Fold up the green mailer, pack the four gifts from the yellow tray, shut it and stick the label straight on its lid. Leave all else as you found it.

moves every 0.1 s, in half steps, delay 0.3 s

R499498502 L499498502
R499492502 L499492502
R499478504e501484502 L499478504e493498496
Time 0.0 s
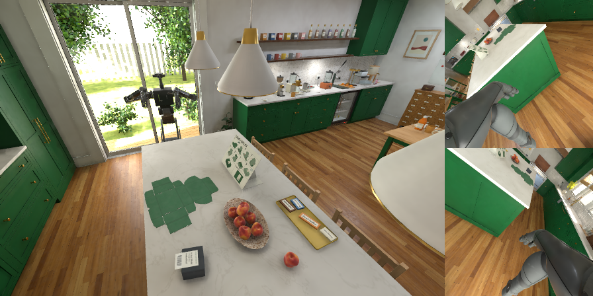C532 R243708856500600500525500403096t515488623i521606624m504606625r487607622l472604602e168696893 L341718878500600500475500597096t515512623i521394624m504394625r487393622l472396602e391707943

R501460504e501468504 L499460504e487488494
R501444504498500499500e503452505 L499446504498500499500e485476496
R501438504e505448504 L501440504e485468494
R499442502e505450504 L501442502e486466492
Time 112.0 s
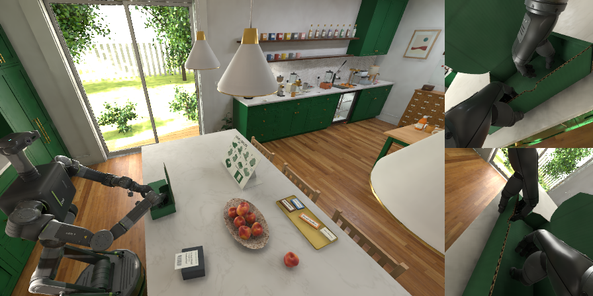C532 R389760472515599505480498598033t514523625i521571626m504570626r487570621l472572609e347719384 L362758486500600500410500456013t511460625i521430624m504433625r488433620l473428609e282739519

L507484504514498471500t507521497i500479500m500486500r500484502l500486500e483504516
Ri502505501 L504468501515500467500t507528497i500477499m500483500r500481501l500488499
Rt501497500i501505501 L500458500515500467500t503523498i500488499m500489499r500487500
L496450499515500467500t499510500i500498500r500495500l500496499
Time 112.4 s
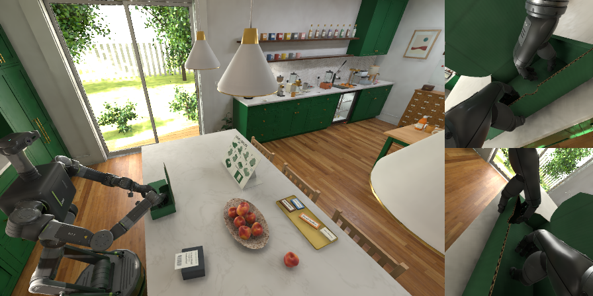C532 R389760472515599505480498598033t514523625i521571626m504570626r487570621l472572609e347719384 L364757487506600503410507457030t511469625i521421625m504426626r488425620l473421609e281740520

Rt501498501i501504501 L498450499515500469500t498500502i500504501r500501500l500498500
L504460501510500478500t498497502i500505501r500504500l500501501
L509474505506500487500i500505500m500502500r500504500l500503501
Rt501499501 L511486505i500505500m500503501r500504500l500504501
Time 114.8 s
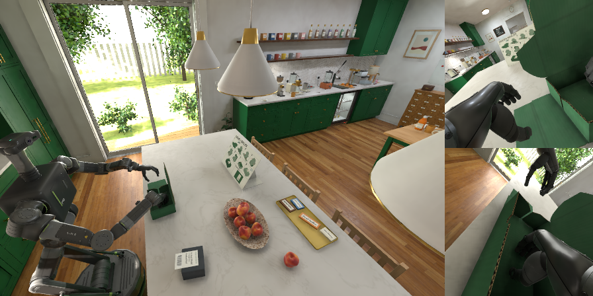C532 R389760472515599505479498598033t515522625i521570626m504570626r487570621l472572609e347719384 L359743531536592489416527454063t515492624i521414625m504415626r488413622l473412609e250732547

L495514526
L502500501501500498500
Ri501501501
Rt501501500
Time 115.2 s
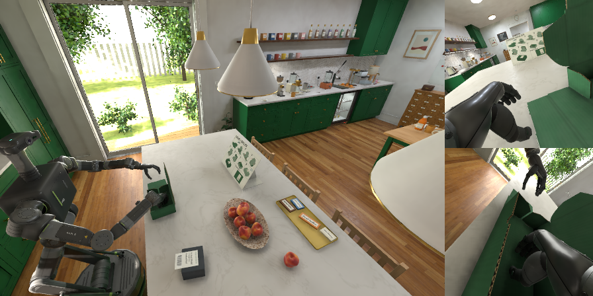C532 R389760472515599505479498598031t516524624i521570625m504570626r487570621l472572609e347720384 L356752547546587483418534453063t515492624i521414625m504415626r488413622l473412609e236729551

L506506500
L518516503500504500500
Rt500501501 L526526505500506500500
L529530506500508500500
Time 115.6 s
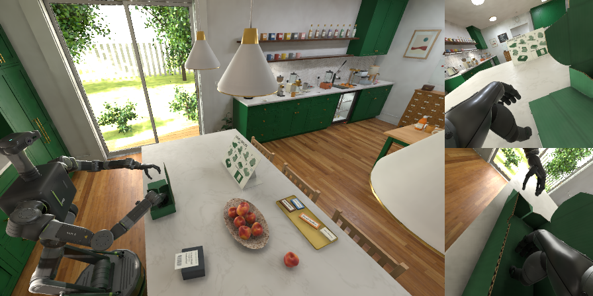C532 R389760472515599505479498598031t516525624i521570625m504570626r487570621l472572609e347720384 L356752547546587484419535453063t515492624i521414625m504415626r488413622l473412609e236729551

L527524501500506500500
L521512491
Rt500499500 L514504481
L511506476
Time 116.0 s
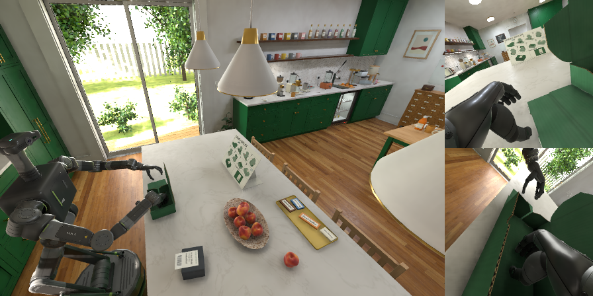C532 R389760472515599505480498598030t516525625i521570625m504570626r487570621l472572609e347720384 L359756548546587482417534456063t515492624i521414625m504415626r488413622l473412609e239730550

Rt499499500 L508504479
Ri502501501 L506504487
L505500491
L504490493t504502500
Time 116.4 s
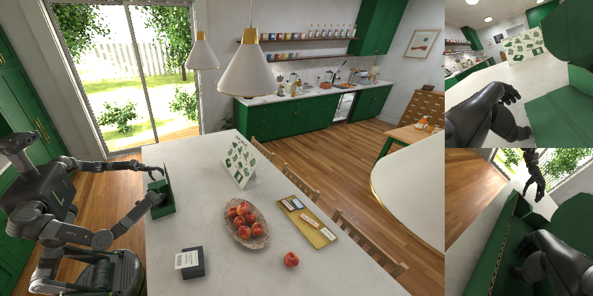C532 R389760472515599504480499598031t516525625i521570625m504570626r487570621l472572609e347719384 L362757546545587481416534457061t514491624i521414625m504415626r488413622l473412609e242731549

L505478491t505502501
Ri501502500 L506464487t506502501
Rt498500499 L507458481t508502501
L509454474t509501500
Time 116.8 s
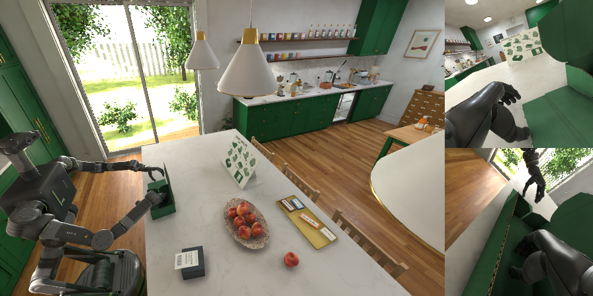C532 R389760473515599505480498598031t516524625i521569626m504570626r487570621l472572609e347720384 L363757546545587481416534458061t511491624i521414625m504415626r488413622l473412609e243731549

L514454464t511501500
Rt498500500i501503501 L519456455t513501500
L521464448t514501501
L525474441t515501501
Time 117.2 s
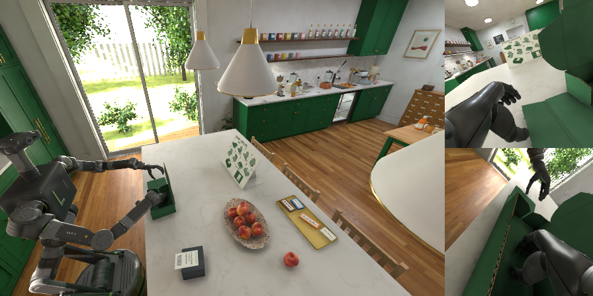C532 R389760473515599504480499598031t516523624i521569625m504570626r487570621l472572609e347720384 L364750544545587482416535458062t509492624i521414625m504415626r488413622l473412609e245730550

L527488435t516501501
L529502433t515502500
L527518439
Rt499499501 L525528447t502505500
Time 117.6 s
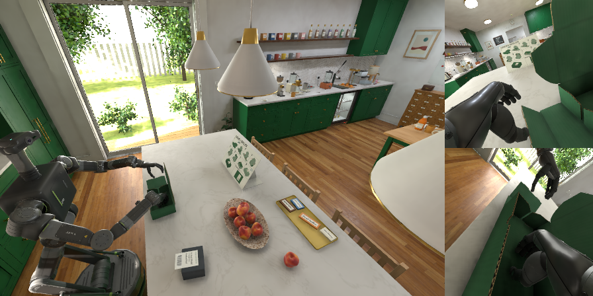C532 R389760473515599505480498598031t515524624i521569625m504570626r487570621l472572609e347720384 L367741537545587482416535458061t511491624i521414625m504415626r488413622l473412609e250730549

Ri501502501 L521534454t500506500
Rt499498501 L518540457t497506501
Rt500498501 L514532464t496504500
L508518479t494503500
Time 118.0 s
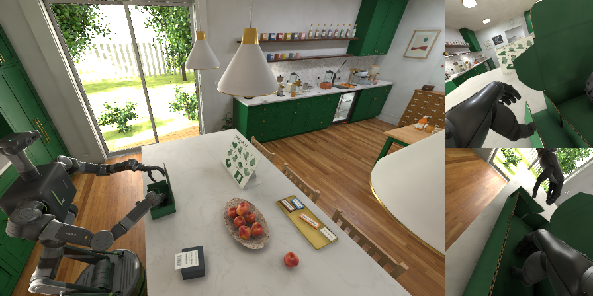C532 R389760472514599505480498598031t514525624i521570625m504570626r487570621l472572609e347720384 L372742526545587481416534457060t528490624i521414625m504415626r488413622l473412609e257735543

Rt500498501 Lt493502500
Rt500497500 Lt491501500
Lt491500500
Lt493499500
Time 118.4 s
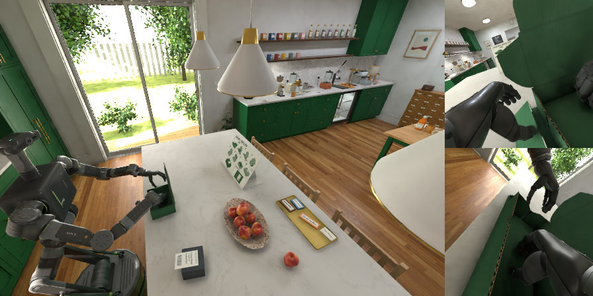C532 R389760472515599505480498598030t515525625i521570625m504570626r487570621l472572609e347720384 L374748519545587481416534457064t523494624i521414625m504415626r488413622l473412609e259739537

Rt500497500i501502501 Lt495498500
L492498512494496498500t498498500
L475494537487488496500e467498516
Ri501503501 L463496558482478497500t501499500e452500516
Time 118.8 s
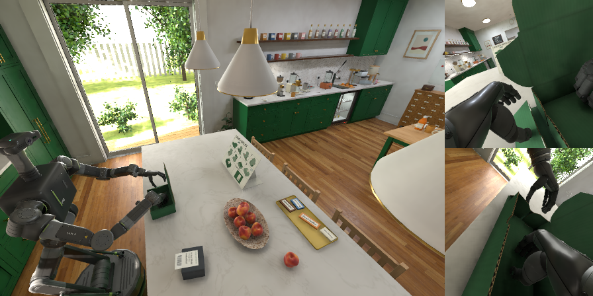C532 R389760472515599505479498598031t515524624i521570625m504570626r487570621l472572609e347720384 L374748520545587481416534457065t513494624i521414625m504415626r488413622l473412609e259739537

L461502566487474496500e452504509
L467518559492472498500t502500500
L472534548498472499500t503500500
Rt501498501 L482544526500472500500
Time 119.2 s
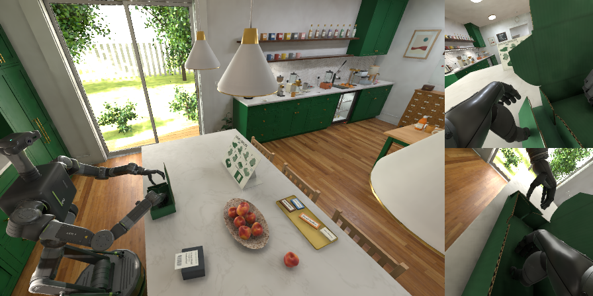C532 R389760472514599505479498598031t515524624i521569625m504570626r487570621l472572609e347720384 L371748525548585478420532449062t511492624i521414625m504415626r488413622l473412609e254739539

Ri501504501 L493548502500472500500
L504536485500480500500
L508518479502488501500
L509502482502496501500
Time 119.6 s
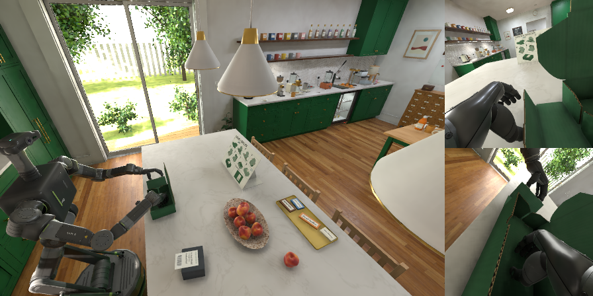C532 R389760473515599505479498598031t515523624i521569625m504570626r487570621l472572609e347720384 L365753536552584485431531434062t514492624i521414625m504415626r488413622l473412609e248743536

Ri500504501 L507494483
L508486486t501501500
L506474487
L506464485500502500500
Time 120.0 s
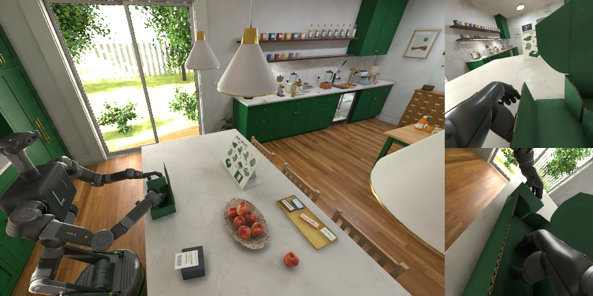C532 R389760472515599505479498598031t515524624i521570625m504570626r487570621l472572609e347720384 L366758533554584490438531428062t515491624i521414625m504415626r488413622l473412609e249747529

L509458482500504500500t505502500
Rt502497501 L513454477500506500500
L516452471498510499500t507503501
Rt502497500i501505501 L518454464498512499500t508504501e530486511
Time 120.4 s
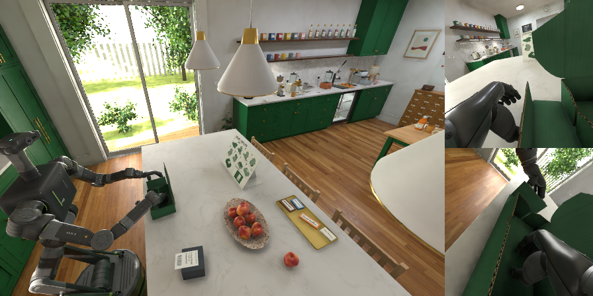C532 R389760472515599505479498598031t514524625i521569625m504570626r487570621l472572609e347720384 L366754531553584490438531428060t512490624i521414625m504415626r488413622l473412609e251747529

L523460456498512499500t509504501e533486507
L524466451500514500500t510505500
Rt502497500 L527474447498514499500
Ri501506501 L527482447498512499500t510506500
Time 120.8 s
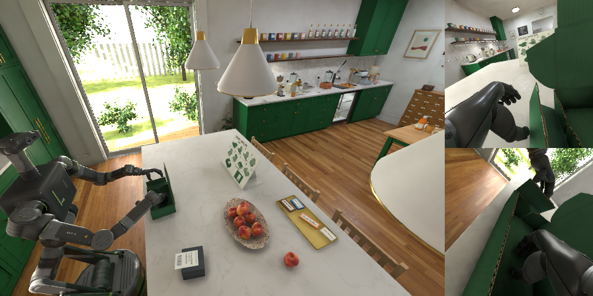C532 R389760472515599504479499598031t514524625i521569625m504570626r487570621l472572609e347719384 L369745527553584487434531432060t511490624i521414625m504415626r488413622l473412609e256745531

L526490451500510500500
L519496462500506500500t503506500
Ri501505501 Lt499506500
Lt497505500
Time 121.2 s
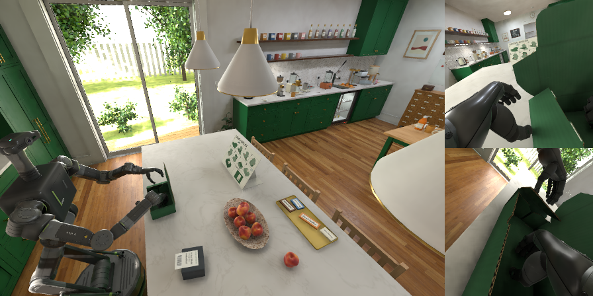C532 R389760472515599505479498598032t515523624i521570625m504570626r487570621l472572609e347720384 L373739519552584482428531438061t519490624i521414625m504415626r488413622l473412609e262743531

Lt496505500
L501502498t495505500
Rt501498501 Lt494505500
Lt494505500
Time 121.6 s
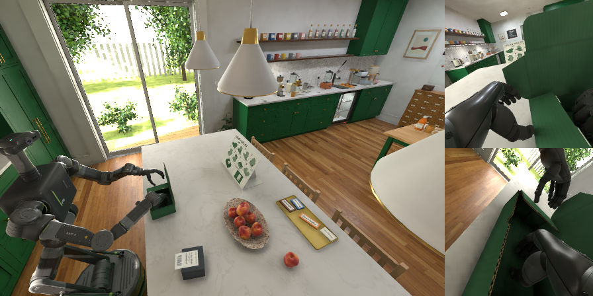C532 R389760472514599505479498598032t515523624i521570625m504570626r487570621l472572609e347720384 L375738514551584481426531440063t522492625i521414625m504415626r488413622l473412609e265743529

Lt494505499
Lt494505499
Rt501497501i501504501 Lt494505499
hold
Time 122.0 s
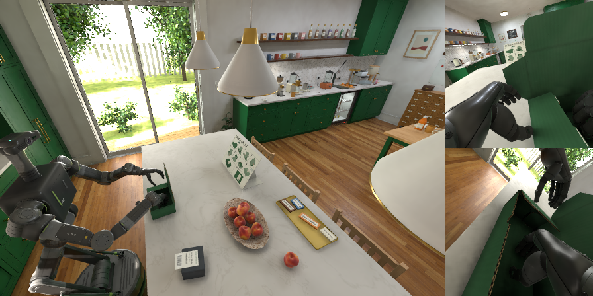C532 R389760472515599505479498598032t515524624i521570625m504570626r487570621l472572609e347720384 L375738514551584481427531440062t519492625i521414625m504415626r488413622l473412609e266743529

Lt495505500
hold
Ri501503501 Lt496506500
L496508505502506501500t499497500i500504500m500505500r500505500l500505500
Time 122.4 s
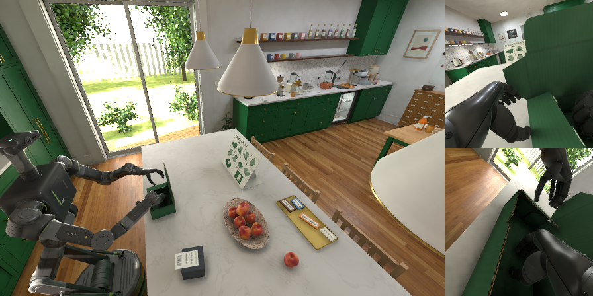C532 R389760472515599505479498598031t515524624i521571625m504570626r487570621l472572609e347719384 L375737514551584480427531440062t515491624i521414625m504415626r488413622l473412609e266743529

L488508520502518501500t500496500
L479510538502526501500i500505500m500505500r500505500l500505500
L475510553504524501500t500496500i500505500m500504500r500505500l500504500
L475508551508522502500i500502500m500502500
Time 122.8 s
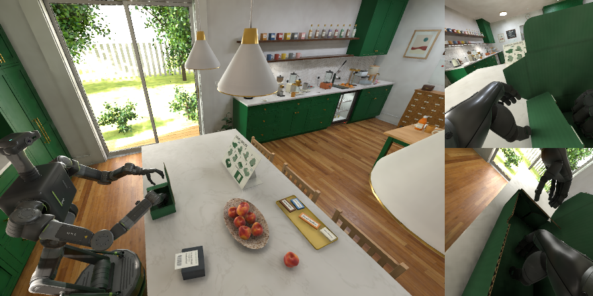C532 R389760472515599505479498598031t515524625i521570625m504570626r487570621l472572609e347719384 L374738515551584479425531441058t515489624i521416626m504417626r488416622l473415609e265743530

L480504536511528505500t501487498i500506499m500504499
L486498521513534506500t502477495i500512498m500507498
L487494515515538506500t500501500i500501500m501500500
Rt500497501 L488496513515538506500m500498501
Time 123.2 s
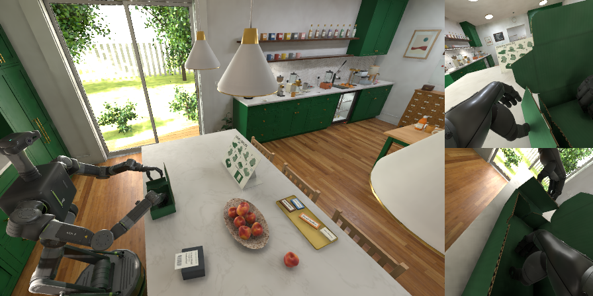C532 R389760472515599504479499598032t515524625i521570625m504570626r487570621l472572609e347719384 L370740523545585474416531456048t515485624i521421625m504422626r488421622l473420609e257738540

L488496513515538506500m500496501
Rt500497500 L489496511515538506500t500506501
Ri500503501 L491496510516538502500
L492496508516538496500
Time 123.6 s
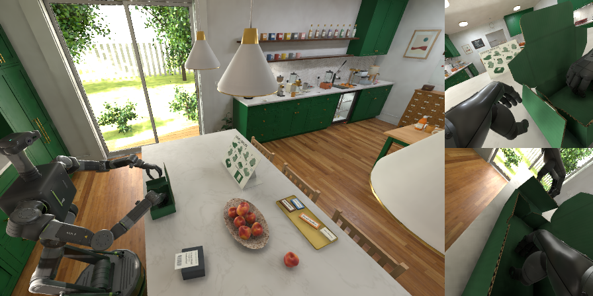C532 R389760472515599504479499598031t515524625i521570625m504570626r487570621l472572609e347719384 L367740526535590473407531481042t515481624i521424625m504423625r488422622l473420609e254729549

L492498506515536490500
L493498504517534484500
L494500500516532480500
L494502498515528475500
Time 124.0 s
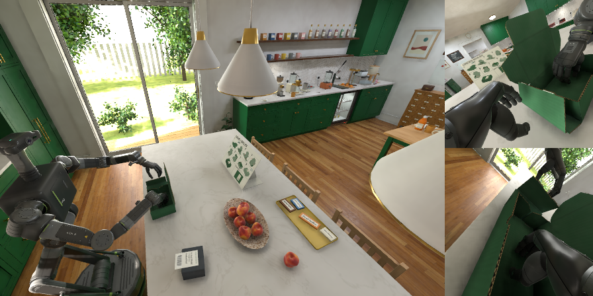C532 R389760472515599505479498598032t515523624i521569625m504570626r487570621l472572609e347720384 L364739529528593475405531508047t515484624i521423625m504422625r488422622l473420609e254722554

Rt500499501i501505501 L497504495512526470500
L498504493513524468500
L500504492512522466500
L500504494512520466500
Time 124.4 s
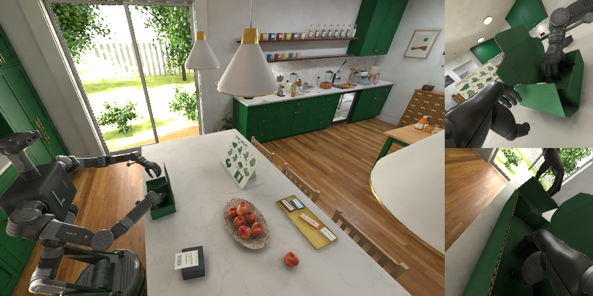C532 R389760472515599505479498598032t515523624i521569625m504570626r487570621l472572609e347720384 L363739529537590478414542530047t515484624i521423625m504422625r488422622l473420609e251721555

Rt500498500 L502504494510520465500
L501504496510518472500
hold
hold
